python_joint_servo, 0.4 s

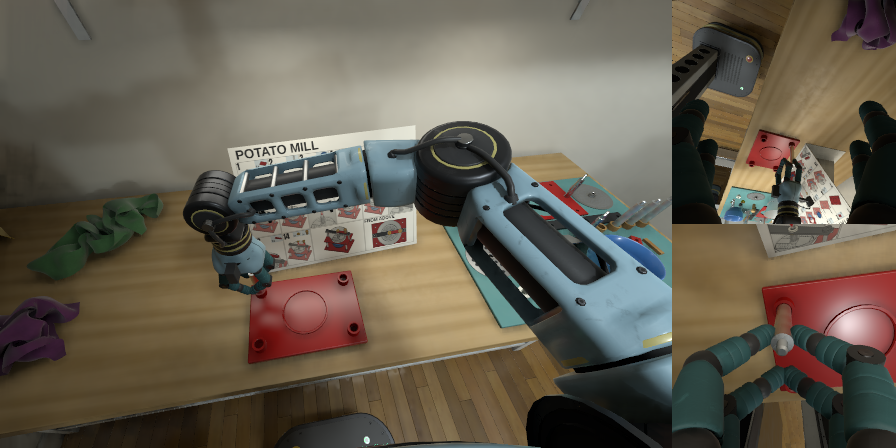R joints 95 -4 -102 80 -83 77 0, 406 113 943, 1 2 -100, -12 -99 -2, 8, tips 19 -13 130, 19 11 130, -19 5 127, -19 -5 127. L joints 93 116 -59 113 -63 115 28, 246 473 1161, 9 -22 -97, 93 36 0, 112, tips 19 66 131, 19 -66 131, -19 -66 131, -19 66 131. Torso joints 716. Base. Camera 127 -10 1413, 65 -11 -76, -16 -99 0
right.servo_j([1.657, -0.076, -1.789, 1.398, -1.453, 1.339, -0.002])
right.gripper.move(0.008)
right.move_thumb(0.019, -0.013, 0.130)
right.move_index(0.019, 0.011, 0.130)
right.move_middle(-0.019, 0.005, 0.127)
right.move_ring(-0.019, -0.005, 0.127)
left.servo_j([1.625, 2.026, -1.034, 1.973, -1.095, 2.014, 0.494])
left.gripper.move(0.112)
left.move_thumb(0.019, 0.066, 0.131)
left.move_index(0.019, -0.066, 0.131)
left.move_middle(-0.019, -0.066, 0.131)
left.move_ring(-0.019, 0.066, 0.131)
torso.move(0.716)
base.move(0.000, 0.000, 0.000)

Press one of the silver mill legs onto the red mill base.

right.servo_j([1.667, -0.067, -1.776, 1.406, -1.434, 1.358, -0.004])
right.gripper.move(0.000)
right.move_thumb(0.019, 0.017, 0.112)
right.move_index(0.019, -0.028, 0.100)
right.move_middle(-0.019, -0.027, 0.102)
right.move_ring(-0.019, 0.026, 0.103)
left.servo_j([1.627, 2.028, -1.028, 1.977, -1.091, 2.019, 0.499])
